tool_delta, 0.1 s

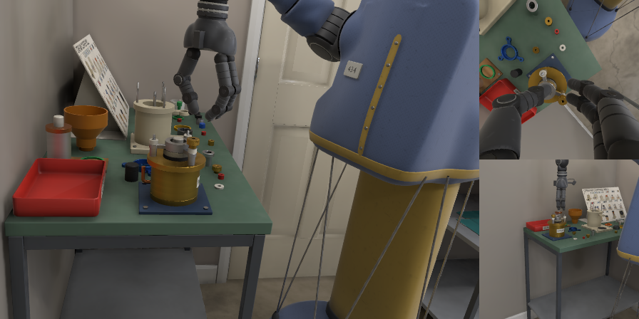R -50 190 845, 1 100 1, 89 0 -46, 27, tips 0 -25 177, 15 24 178, -15 25 178. Camera 400, 4 33 94, 99 -13 0

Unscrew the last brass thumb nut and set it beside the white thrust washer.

R479505498500499551501t500500500i500500500m500501500
